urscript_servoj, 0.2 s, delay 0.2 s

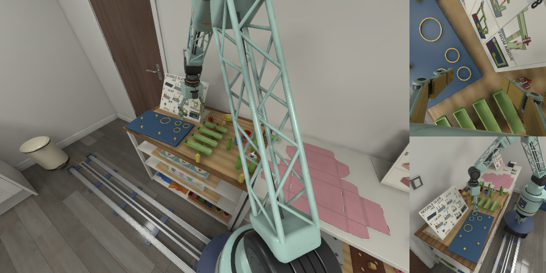R joints 2 39 96 5 41 -10, 860 -9 104, 7 6 -100, 8 -100 -5, 130. Torso joints 31. Base. Head -20 43. Camera 58 182 666, 69 -25 -68, -34 -94 0
servoj([0.0366, 0.6735, 1.6766, 0.0929, 0.7242, -0.1808])
rq_move(66)
set_torso([0.031])
set_base([0.000, 0.000, 0.0000])
set_head([-0.3478, 0.7520])

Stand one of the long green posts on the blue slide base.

servoj([0.2123, 0.6299, 1.7888, 0.3365, 0.6053, -0.6554])
rq_move(166)
set_base([0.000, 0.000, 0.0001])
